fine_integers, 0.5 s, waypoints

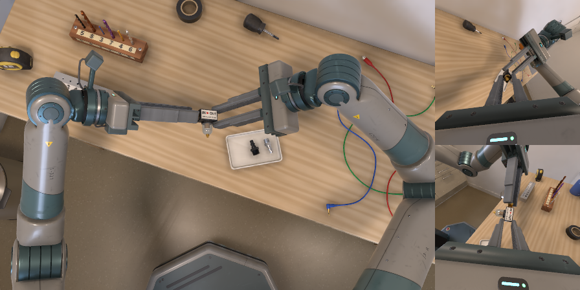R 545 -279 983, 24 72 -65, 92 -37 -7, 21. L 572 -222 1010, -36 -81 -46, -55 -21 81, 24. Camera 385 -187 1836, 13 -7 -99, -44 -90 1
54547,-27946,98266,-20621,-13399,-8849,2129,57153,-22223,100953,18647,-8452,42,2380

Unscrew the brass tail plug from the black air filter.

54537,-27961,98294,-20609,-13391,-8858,0,57149,-22331,100941,10911,-18522,7446,2380
